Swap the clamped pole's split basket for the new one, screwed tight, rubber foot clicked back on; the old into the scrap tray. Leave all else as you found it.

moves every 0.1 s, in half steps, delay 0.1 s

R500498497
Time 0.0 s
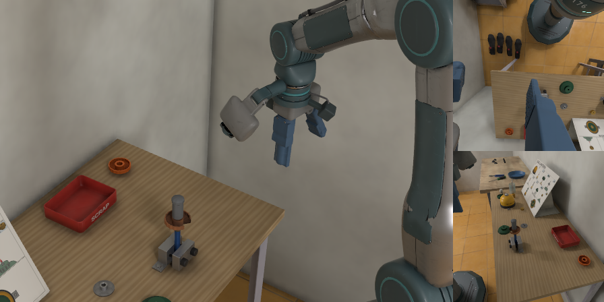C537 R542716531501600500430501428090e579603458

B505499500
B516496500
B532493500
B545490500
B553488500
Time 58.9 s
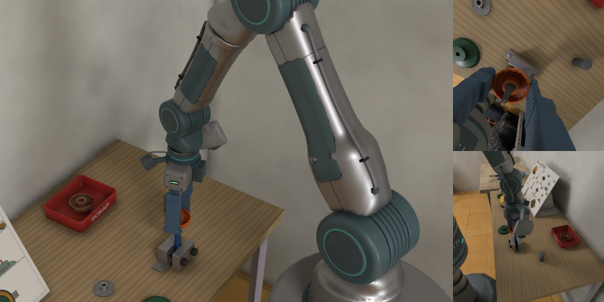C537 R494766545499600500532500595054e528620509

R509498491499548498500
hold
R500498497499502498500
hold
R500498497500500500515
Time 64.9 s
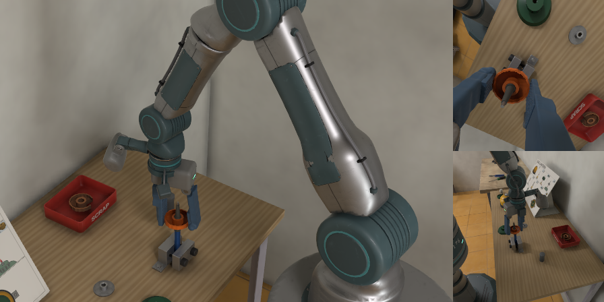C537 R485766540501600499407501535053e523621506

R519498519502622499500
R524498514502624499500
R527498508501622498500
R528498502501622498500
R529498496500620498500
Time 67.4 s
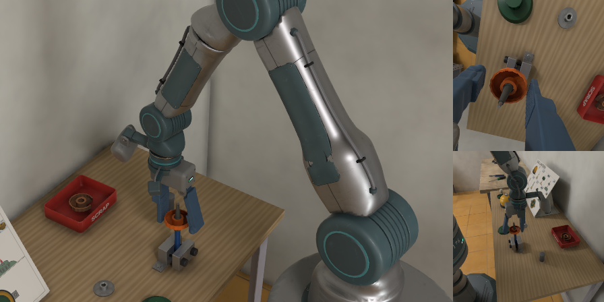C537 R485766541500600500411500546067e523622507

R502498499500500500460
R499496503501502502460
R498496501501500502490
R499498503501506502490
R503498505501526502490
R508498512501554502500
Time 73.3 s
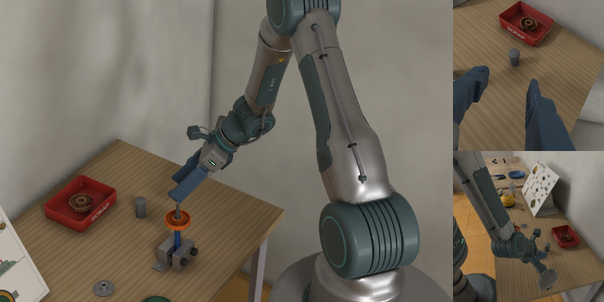C537 R487775582436577500509508599063e542640542

R432526476500492500487
R440534480
R453540483500496500480
R465534488
R477526489
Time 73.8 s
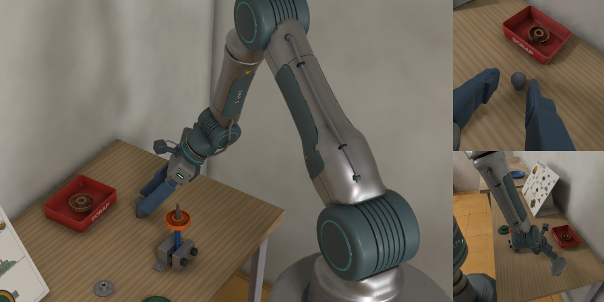C537 R470783577437578495503508600046e530648542

R488514493
R494506494502502502460
R498500494502502502460
R500498494500500500468
hold
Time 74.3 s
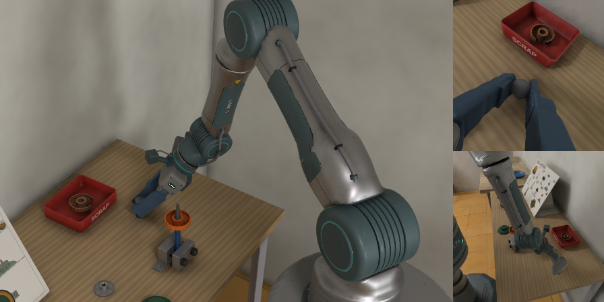C537 R466788575436577496503508600022e527651543

hold
hold
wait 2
R502486498
R500472498
R500454498
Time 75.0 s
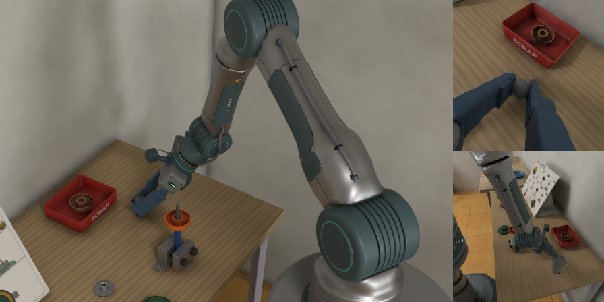C537 R466785575437577495503508600022e527650542

R500444496
R500448496
R500464496
R500482498
hold
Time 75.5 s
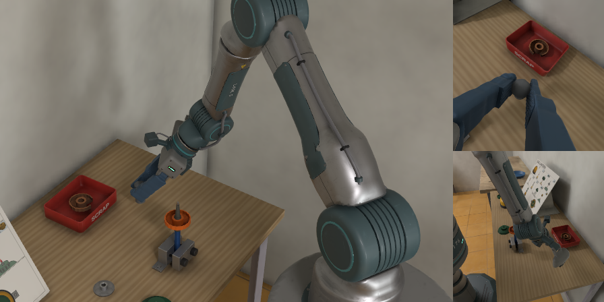C537 R466775575437577495503508600022e530642537

hold
hold
R505490490
R511480481
R520464469500498500500
R528452457500496500500
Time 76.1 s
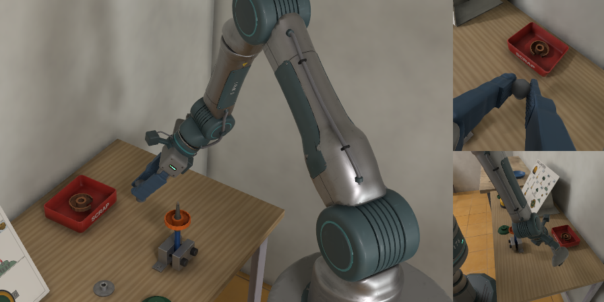C537 R467773573437577495503508600022e531638535

R535440444500496500500
R539434434500496500500
R540432433500496500500
R540430433498494500500
R540432433498494500500
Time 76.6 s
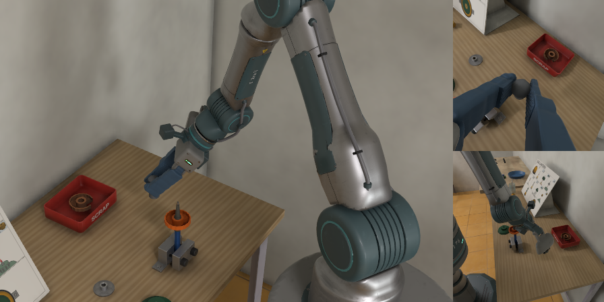C537 R476759560437577495500507600022e538625524

R541436431498494500500
R540446436
R534456446498496500500
R524472460
R516484472
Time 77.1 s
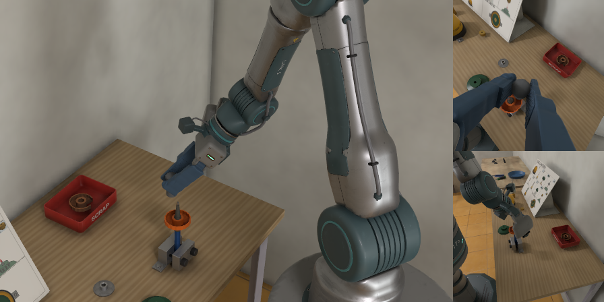C537 R486744544437577492497508600022e549612507

R508494484500498498500
hold
hold
hold
R502504498
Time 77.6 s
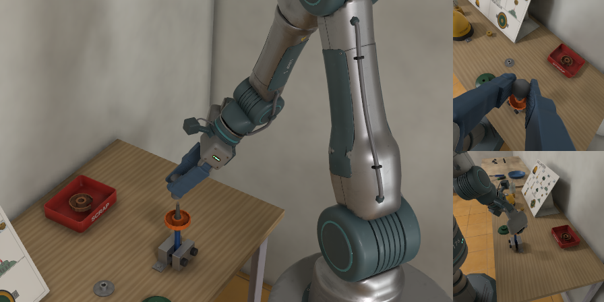C537 R488742540437578491496508600022e550610504

R502512498
R502526498
R500538498
R500544498
R502544498
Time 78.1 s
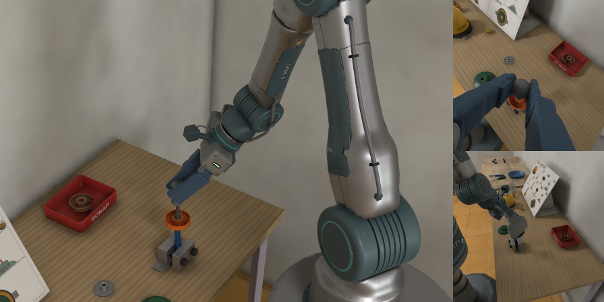C537 R488747540437577491496508600022e548612509

R502536496
R502526496
R500516498
R500510498
R498508498
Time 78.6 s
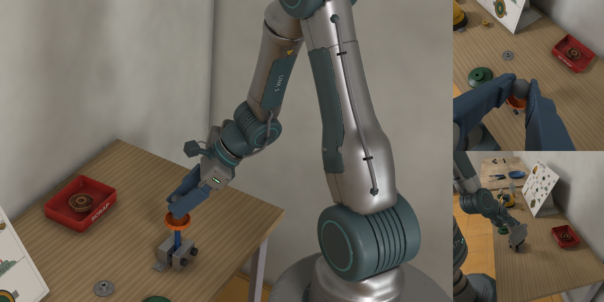C537 R488756540437577491495508600022e544617516

hold
hold
R498502498
R500496498
R500494498
hold
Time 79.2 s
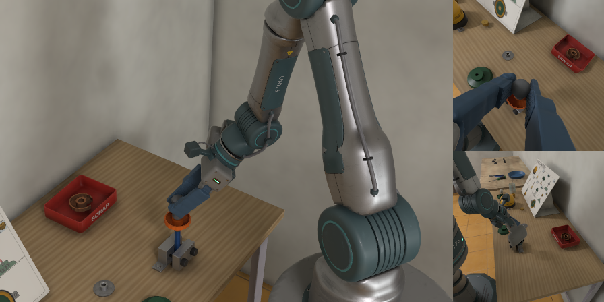C537 R488756540437577491495507600022e545617516

hold
R500496498498500500528
R500498498498500500532
R500498500
R500498502
R504494502
R510488502
